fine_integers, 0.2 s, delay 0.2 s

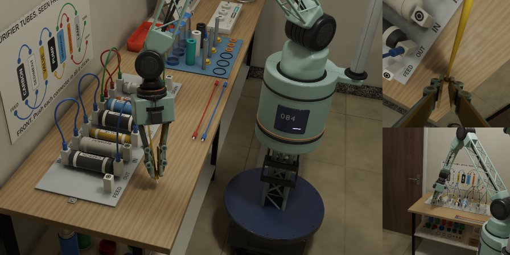R 677 -386 70, 26 14 -96, -51 86 -1, 13. Base. Camera 1765 -29 1075, -79 -18 -59, -26 96 5
67681,-38626,6997,-7467,27498,1043,1347,0,0,0

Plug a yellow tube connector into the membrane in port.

66816,-39131,10482,-7493,27534,1133,0,-1,1,0
